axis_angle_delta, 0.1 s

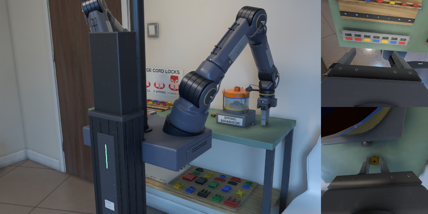R 477 -328 19, 0 0 -100, 100 0 0, 27. L 332 415 197, 0 0 -100, 0 -100 0, 110. Base. Camera -914 -741 442, 78 57 -24, 58 -81 -2

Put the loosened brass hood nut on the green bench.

right position: -0.1 0.0 -0.2; rotation: -0.20 0.98 0.00 0.1; gripper: 1.7
left position: 0.0 0.0 0.0
base: 0.0 0.0 0.0
